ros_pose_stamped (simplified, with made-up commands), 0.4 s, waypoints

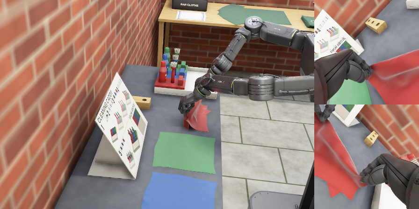R 589 -124 82, -1 0 -100, 100 0 -1, 0, tips 12 29 106, 20 39 105, 6 42 106, -9 36 47, -18 35 43. L 650 71 81, -1 0 -100, -100 0 1, 0, tips 11 -38 100, 19 -34 102, 5 -47 104, -8 -36 47, -18 -35 43. Base. Camera 637 1603 996, 9 -86 -50, -99 -13 4
right_pose: {position: {x: 0.5890, y: -0.1237, z: 0.0820}, orientation: {x: -0.707, y: -0.708, z: 0.002, w: 0.002}}
right_gripper: {position: 0.0000}
right_thumb: {thumb_x: 0.0122, thumb_y: 0.0289, thumb_z: 0.1057}
right_index: {index_x: 0.0203, index_y: 0.0394, index_z: 0.1047}
right_middle: {middle_x: 0.0060, middle_y: 0.0423, middle_z: 0.1061}
right_ring: {ring_x: -0.0086, ring_y: 0.0361, ring_z: 0.0467}
right_little: {little_x: -0.0184, little_y: 0.0351, little_z: 0.0428}
left_pose: {position: {x: 0.6503, y: 0.0709, z: 0.0807}, orientation: {x: 0.706, y: -0.708, z: -0.002, w: 0.002}}
left_gripper: {position: 0.0000}
left_thumb: {thumb_x: 0.0109, thumb_y: -0.0378, thumb_z: 0.1004}
left_index: {index_x: 0.0187, index_y: -0.0338, index_z: 0.1024}
left_middle: {middle_x: 0.0048, middle_y: -0.0474, middle_z: 0.1036}
left_ring: {ring_x: -0.0085, ring_y: -0.0358, ring_z: 0.0469}
left_little: {little_x: -0.0181, little_y: -0.0346, little_z: 0.0428}
base: {forward: 0.0000, left: 0.0000, turn_left: 0.000}

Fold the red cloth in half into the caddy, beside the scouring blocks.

right_pose: {position: {x: 0.6306, y: -0.1348, z: 0.0472}, orientation: {x: -0.707, y: -0.708, z: -0.001, w: 0.001}}
right_thumb: {thumb_x: 0.0168, thumb_y: 0.0633, thumb_z: 0.0888}
right_index: {index_x: 0.0144, index_y: 0.0254, index_z: 0.0980}
right_middle: {middle_x: 0.0030, middle_y: 0.0262, middle_z: 0.0960}
right_ring: {ring_x: -0.0091, ring_y: 0.0356, ring_z: 0.0470}
right_little: {little_x: -0.0179, little_y: 0.0344, little_z: 0.0435}
left_pose: {position: {x: 0.6929, y: 0.0601, z: 0.0453}, orientation: {x: 0.707, y: -0.707, z: 0.001, w: -0.001}}
left_thumb: {thumb_x: 0.0154, thumb_y: -0.0533, thumb_z: 0.0921}
left_index: {index_x: 0.0139, index_y: -0.0256, index_z: 0.0973}
left_middle: {middle_x: 0.0044, middle_y: -0.0385, middle_z: 0.0994}
left_ring: {ring_x: -0.0086, ring_y: -0.0360, ring_z: 0.0466}
left_little: {little_x: -0.0178, little_y: -0.0346, little_z: 0.0428}
base: {forward: 0.0000, left: 0.0002, turn_left: 0.000}
